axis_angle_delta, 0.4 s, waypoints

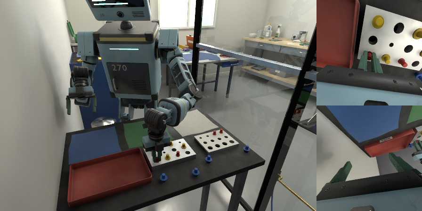R 432 -141 198, 63 22 -75, -34 94 -1, 110. L 544 255 45, -1 0 -100, -51 86 0, 12. Base. Camera 1164 374 629, -88 -15 -45, -17 99 -2

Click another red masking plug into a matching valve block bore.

right position: 0.0 0.0 0.0; rotation: 0.01 1.00 -0.03 0.1
left rotation: 0.19 -0.94 -0.29 0.1; gripper: 0.8
base: 0.0 0.0 0.0
